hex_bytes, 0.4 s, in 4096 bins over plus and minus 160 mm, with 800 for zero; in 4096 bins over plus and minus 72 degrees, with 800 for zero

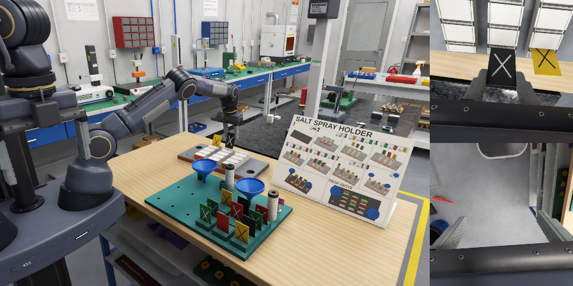R -281 220 431, 0 100 0, 65 0 76, 110. L 81 485 1253, 10 98 14, -81 0 58, 44. Base. Camera 601, 0 39 92, 100 0 0

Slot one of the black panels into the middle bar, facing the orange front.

8008008008008008000008687F48B580B7E77FDB07800800800
